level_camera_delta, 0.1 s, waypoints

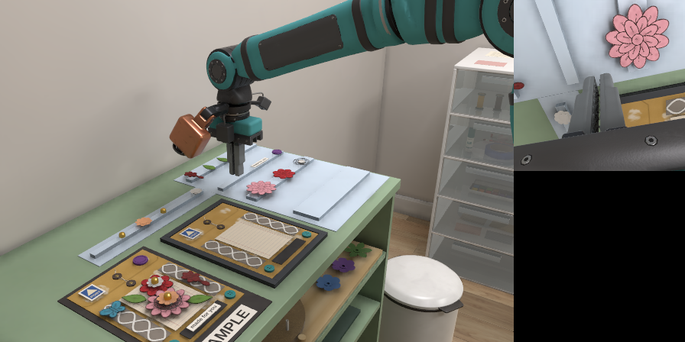R -53 444 973, 0 100 -1, 83 0 -56, 4. Camera 494, -1 42 91, 100 2 0

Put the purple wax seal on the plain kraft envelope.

R522501547500500500503
